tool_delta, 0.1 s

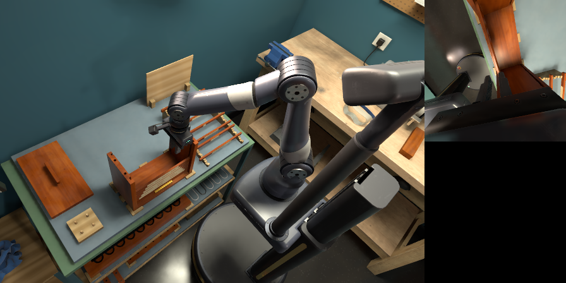R 13 859 593, 0 100 0, -67 -1 75, 18. Base. Camera 1146, 14 79 59, 99 -17 0

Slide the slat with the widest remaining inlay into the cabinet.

R450501486500499500500 B500500500
